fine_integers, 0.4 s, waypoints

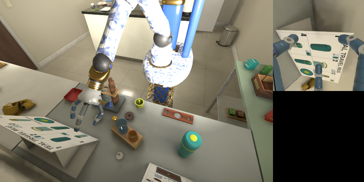R 662 -172 242, 70 -15 -69, 51 -57 65, 91, tips 0 -54 147, 46 27 146, -46 27 147. Base. Camera 799 148 679, -62 -29 -73, -37 93 -5
66182,-17158,24192,22688,10926,8428,9075,0,-5397,14680,4577,2674,14628,-4583,2690,14661,0,0,0

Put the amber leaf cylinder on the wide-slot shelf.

65945,-12213,23255,24310,7102,8773,9134,0,-5380,14678,4605,2691,14629,-4611,2700,14662,16,7,0
